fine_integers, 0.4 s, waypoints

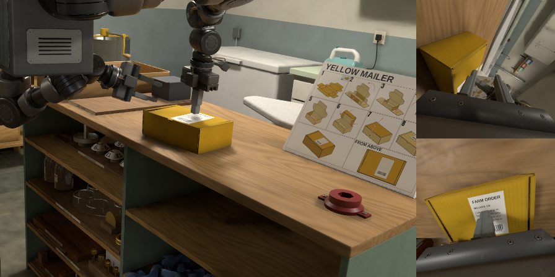R 532 -18 99, -1 9 -100, 20 -98 -9, 0. L 454 90 134, 92 -24 -32, 36 14 92, 38. Base. Camera -339 -1216 454, 59 76 -29, 80 -59 8
53205,-1805,9883,-30320,-3000,3,0,45385,8961,13423,14089,13722,7353,3824,0,0,0

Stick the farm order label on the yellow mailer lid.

52013,-2051,8369,-30182,-2974,0,0,48998,16725,14561,13609,14804,7652,6201,-16,0,5
